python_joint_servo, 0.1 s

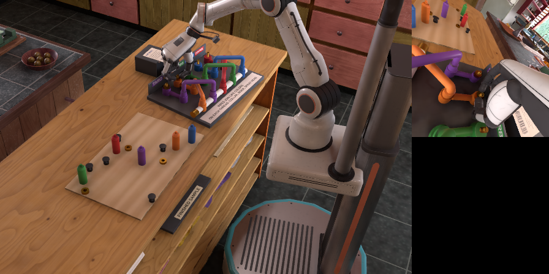R joints 36 35 90 27 69 -126, 623 -233 45, 1 3 -100, 71 71 2, 7, tips 25 46 155, 26 85 156, 9 64 89, -15 61 79, -31 59 72. Torso joints 512. Base. Camera 160 1437 1234, 15 -74 -65, -97 -23 5
arm.servo_j([0.627, 0.616, 1.570, 0.478, 1.197, -2.197])
arm.gripper.move(0.007)
arm.move_thumb(0.025, 0.046, 0.155)
arm.move_index(0.026, 0.085, 0.156)
arm.move_middle(0.009, 0.064, 0.089)
arm.move_ring(-0.015, 0.061, 0.079)
arm.move_little(-0.031, 0.059, 0.072)
torso.move(0.512)
base.move(0.000, 0.000, 0.000)

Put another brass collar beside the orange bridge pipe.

arm.servo_j([0.627, 0.617, 1.571, 0.480, 1.196, -2.199])
arm.gripper.move(0.000)
arm.move_thumb(0.026, 0.050, 0.154)
arm.move_index(0.026, 0.081, 0.155)
arm.move_ring(-0.014, 0.060, 0.079)
arm.move_little(-0.030, 0.059, 0.072)
